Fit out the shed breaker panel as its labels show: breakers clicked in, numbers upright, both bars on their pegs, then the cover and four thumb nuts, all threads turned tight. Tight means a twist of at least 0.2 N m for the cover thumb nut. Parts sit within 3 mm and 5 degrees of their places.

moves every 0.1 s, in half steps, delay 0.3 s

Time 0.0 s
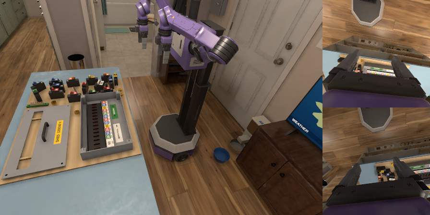C541 R480617533500600500532500405094e491538613 L513611477500600500532500405094e571567417

hold
B500500502
B500500506
B500500513
B501500521
B501500528
R501500498 L501500498 B501500535
B501500541
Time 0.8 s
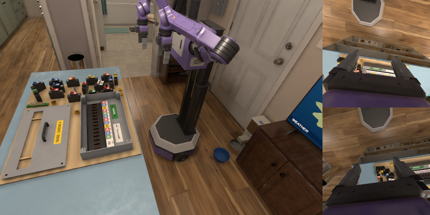C541 R480617532500600500533500406094e490538612 L514611476500600500533500406094e572567417

B501500547
B501500552
R501500498 L503500499 B502500558
B502500563
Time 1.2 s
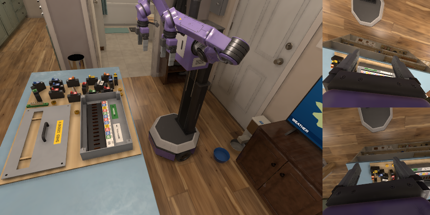C541 R481617524500600500542500409094e484538604 L520611471500600500542500409094e584567417

B502500569
B502500573
B502500577
B502500580
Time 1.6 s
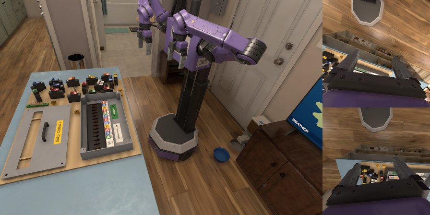C541 R486617510500600500555500417094e475538590 L533611464500600500555500417094e604568421

B502500584
B503500587
B503500589
B503500591
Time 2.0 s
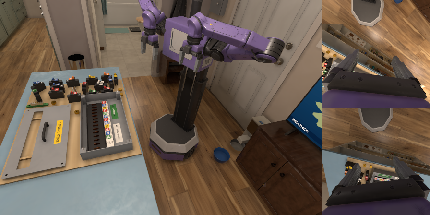C541 R495617493500600500572500430094e468538569 L550611458500600500572500430094e629568431

B502500592
B502500592
B502500592
B503500592
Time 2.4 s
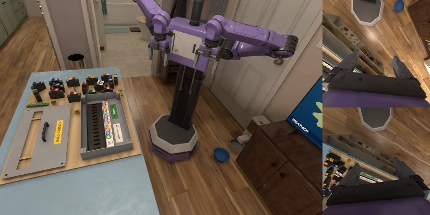C541 R509617476500600500587500450094e465538543 L572611456500600500587500450094e655568449

B503500592
B503500590
B502500587
B502500584
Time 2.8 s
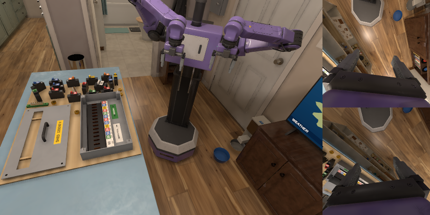C541 R529617463500600500596500474094e468538516 L594611459500600500596500474094e676568474

B502500582
B503500578
B502500574
B502500569
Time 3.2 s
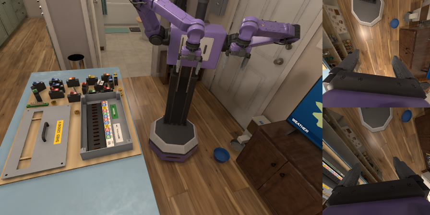C541 R550617455500600500600500498094e478538492 L614611468500600500600500498094e690568502

B502500565
B502500559
B502500554
L498500499 B501500548
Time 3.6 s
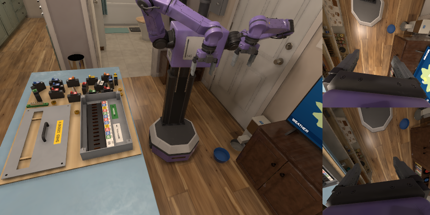C541 R569617453500600500598500519094e491538474 L629611478500600500598500519094e696568528

B501500541
B501500535
B501500528
R498500499 B501500522
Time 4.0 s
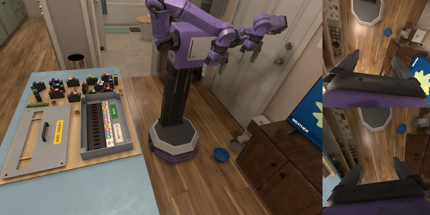C541 R583617454500600500594500534094e503538463 L638611489500600500594500534094e697568548

R498500499 B500500514
L499500497 B500500508
B502500499
B509500490
